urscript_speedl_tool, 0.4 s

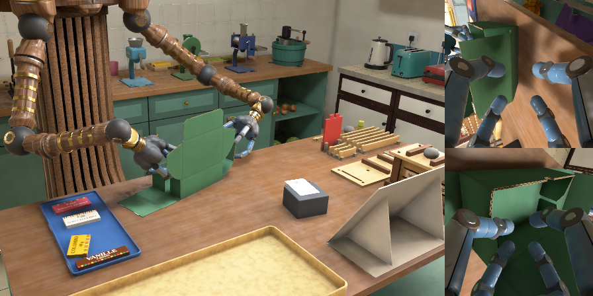R -172 709 1481, 54 68 49, 80 -60 -5, 39, tips 0 -24 174, 35 0 179, 0 35 179, -26 3 175. L 44 734 1729, -57 50 -65, -30 61 73, 61, tips 0 40 179, 40 0 179, 0 -41 179, -41 0 179. Base. Camera 807, 1 39 92, 100 -2 0

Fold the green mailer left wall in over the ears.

speedl(in_tool([0.000, 0.000, 0.000, 0.00, 0.00, 0.00]), a=5) # right
rq_move(190) # right
set_thumb([0.000, 0.000, 0.000]) # right
set_index([0.000, 0.000, 0.000]) # right
set_middle([0.000, 0.000, 0.000]) # right
set_ring([0.000, 0.000, 0.000]) # right
speedl(in_tool([0.040, -0.040, 0.091, 0.00, 0.00, 0.00]), a=5) # left
rq_move(200) # left
set_thumb([0.000, -0.018, -0.002]) # left
set_index([-0.022, 0.000, -0.003]) # left
set_middle([0.000, 0.022, -0.003]) # left
set_ring([0.022, 0.000, -0.003]) # left
set_base([0.000, 0.000, 0.000])
